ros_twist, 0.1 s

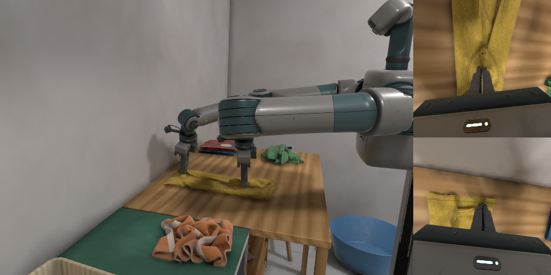R 802 -68 781, 20 -28 -94, -8 -96 27, 3. L 519 5 791, 0 -28 -96, 17 -95 27, 4. Base. Camera 334 1135 1254, 28 -93 -24, -96 -29 1

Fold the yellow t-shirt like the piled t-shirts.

right_twist: {linear: {x: 0.002, y: 0.054, z: 0.034}, angular: {x: 0.23, y: -0.08, z: 0.00}}
right_gripper: {position: 0.026}
left_twist: {linear: {x: 0.002, y: 0.075, z: 0.021}, angular: {x: 0.08, y: 0.04, z: 0.08}}
left_gripper: {position: 0.030}
cmd_vel: {linear: {x: 0.000, y: 0.000}, angular: {z: 0.00}}
